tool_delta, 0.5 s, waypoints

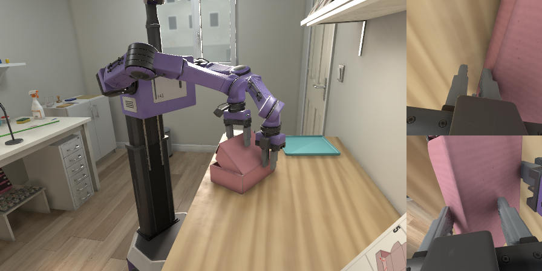R 120 346 899, 6 100 -6, 73 -9 -68, 67. L 224 418 836, 1 100 0, -73 0 69, 21. Base. Camera 1305, -2 33 94, 100 5 0

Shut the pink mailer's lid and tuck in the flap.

R500488541490500500499 L501502503500501500501 B500500500
